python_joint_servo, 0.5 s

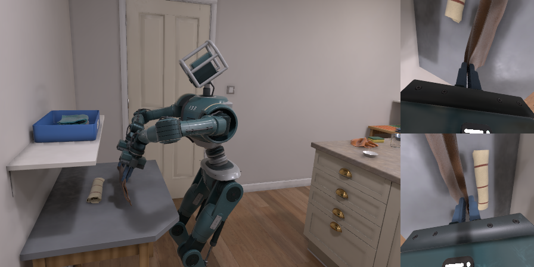R joints 73 33 -87 116 52 -87 -8, 455 -85 910, 40 1 -92, 92 0 40, 9. L joints 96 34 -111 117 61 -71 1, 452 109 910, 39 0 -92, -92 -1 -39, 5. Torso joints 402. Base. Camera 532 1320 1426, -33 -91 -24, -94 33 4
right.servo_j([1.281, 0.579, -1.511, 2.016, 0.904, -1.512, -0.141])
right.gripper.move(0.009)
left.servo_j([1.669, 0.599, -1.942, 2.049, 1.072, -1.232, 0.024])
left.gripper.move(0.005)
torso.move(0.402)
base.move(0.000, 0.000, 0.000)

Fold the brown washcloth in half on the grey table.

right.servo_j([1.225, 0.623, -1.559, 2.036, 0.744, -1.442, -0.109])
right.gripper.move(0.007)
left.servo_j([1.601, 0.544, -1.978, 2.035, 0.885, -1.231, 0.127])
